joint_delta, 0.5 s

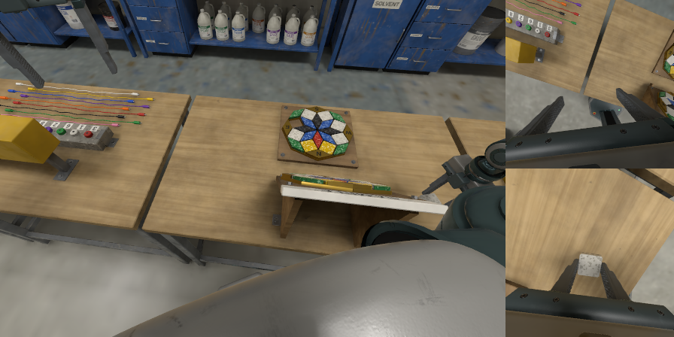R joints 69 111 -113 110 -98 47 101, 198 -682 80, 0 1 -100, -98 19 0, 53. L joints 112 33 -95 92 -71 97 -121, 621 174 469, 0 0 -100, 0 -100 0, 128. Torso joints 862. Base. Head -20 57. Camera 119 -26 734, 51 -19 -84, -34 -94 0

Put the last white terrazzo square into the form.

R524348561497467587653490 L500500500501500500501500 B500500500 E500500
